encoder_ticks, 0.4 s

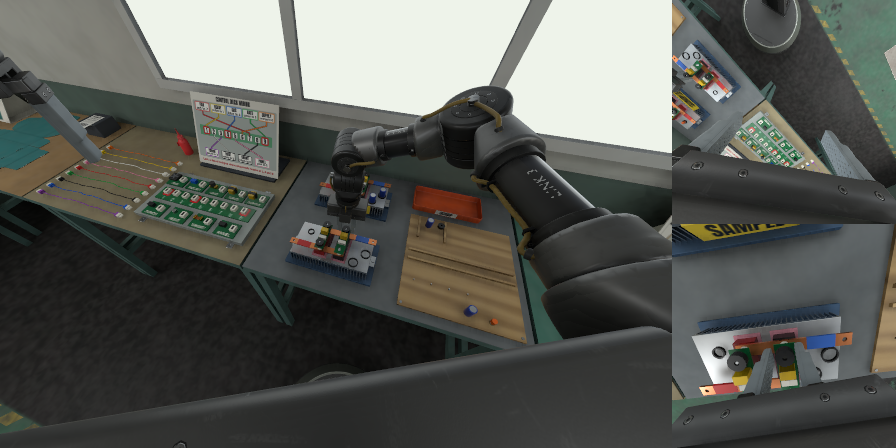R joints 92 8 -117 80 -64 6 3, 560 -105 942, 0 0 -100, -35 -94 0, 30. L joints 160 37 -130 114 -80 51 165, 400 321 1362, 0 0 -100, -22 98 0, 110. Torso joints 844. Base. Camera 125 -10 1533, 61 -8 -79, -14 -99 0
3090,2143,718,2956,1320,2118,2079,30,3873,2470,570,3350,1135,2626,3920,110,844,0,0,2048

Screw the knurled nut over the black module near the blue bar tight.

3119,2124,654,2962,1376,2152,1757,17,3872,2469,570,3351,1136,2625,3921,110,844,0,0,2048
